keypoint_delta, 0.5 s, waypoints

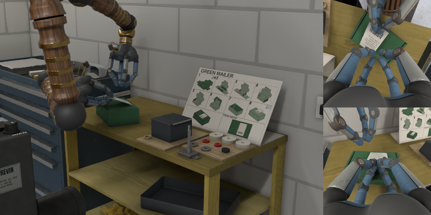R -235 460 1839, 83 36 43, 10 67 -74, 2, tips 0 -11 179, 11 0 178, 0 11 178, -10 -1 179. L -185 416 1920, -10 94 -32, -96 -18 -21, 19, tips 0 19 179, 20 0 179, 0 -20 179, -20 0 179. Base. Camera 573, 0 27 96, 100 0 0

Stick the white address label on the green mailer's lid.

R501497500490532492486524498t501513492i483498489m497488493r517496489 L522531447493498499501501502t500501501i500500501m500500500r500500500 B500500500
